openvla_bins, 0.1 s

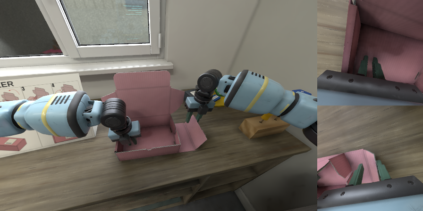R 165 70 515, -11 78 62, 98 -1 18, 39. L -118 165 476, 8 68 73, 98 -17 5, 14. Base. Camera 444, 0 -78 -63

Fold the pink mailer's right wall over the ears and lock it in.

122 129 127 136 128 128 61 128 128 128 128 128 128 33 128 128 128
